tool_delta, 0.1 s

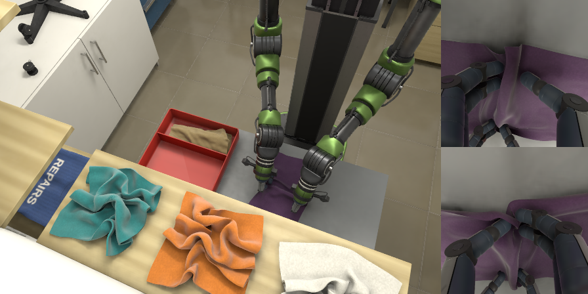R 82 1166 477, 9 99 -4, 41 0 91, 7, tips 0 -13 145, 12 10 145, -12 12 146. L 186 1167 406, -7 99 8, -41 4 -91, 20, tips 0 16 143, 12 -21 145, -12 -22 146. Base. Camera 1183, -7 88 48, 100 8 0

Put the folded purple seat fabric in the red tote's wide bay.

R501500503500500500502t500499500i500502502m500500500 L501499502500500500515t500514502i500492501m500493501 B500500500
